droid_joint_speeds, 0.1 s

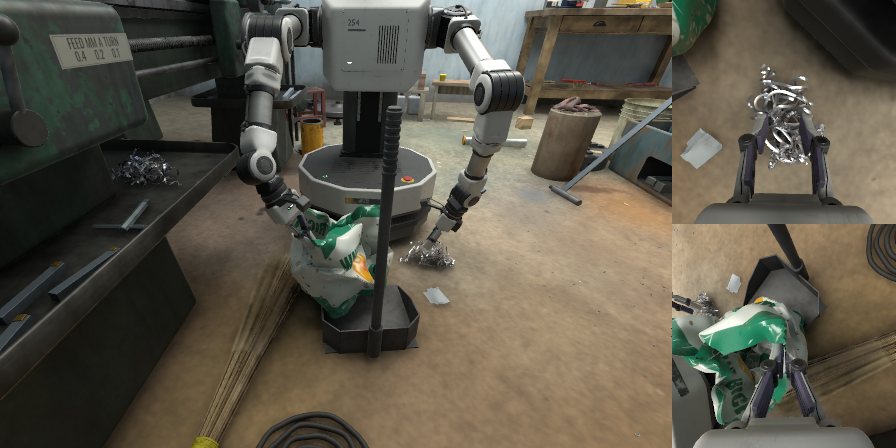R joints 91 -1 55 44 -46 94, 652 -127 284, -2 50 -86, 79 -52 -32, 1. L joints 74 9 92 108 -24 -52, 325 235 90, -11 -36 -93, -94 35 -2, 40. Torso joints 222. Camera 1303 -1 733, -85 -8 -52, -10 100 0

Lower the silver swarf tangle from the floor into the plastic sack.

[0.00, 0.00, 0.00, 0.00, 0.00, 0.00, 1.00, 0.03, 0.06, -0.11, -0.60, 0.17, 0.24, 0.58, 0.000]
